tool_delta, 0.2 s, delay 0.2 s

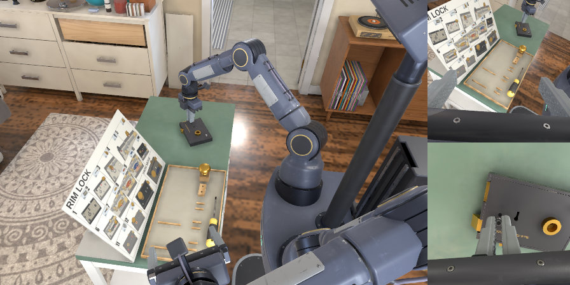R -82 898 1087, 0 100 0, 66 0 -75, 7. L -44 557 296, -22 50 84, 94 -11 32, 110. Base. Camera 948, 2 69 72, 100 -3 0

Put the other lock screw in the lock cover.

R500502501500500500493 L500500500500500500500 B500500500
